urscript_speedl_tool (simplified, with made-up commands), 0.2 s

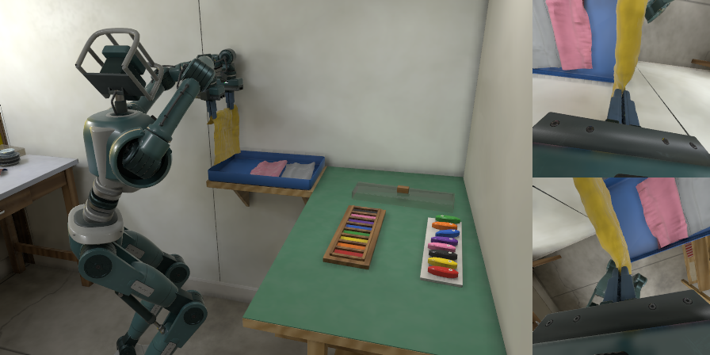R -221 395 1716, 5 99 14, 90 2 -44, 2. L -165 398 1887, 0 100 0, -92 0 40, 2. Base. Camera 658, -1 36 93, 100 3 0

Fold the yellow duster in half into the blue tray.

right: speedl(in_tool([-0.007, -0.007, 0.056, 0.00, 0.00, 0.00]), a=5)
right: rq_move(255)
left: speedl(in_tool([-0.003, 0.008, 0.057, 0.00, 0.00, 0.00]), a=5)
left: rq_move(243)
set_base([0.000, 0.000, 0.00])
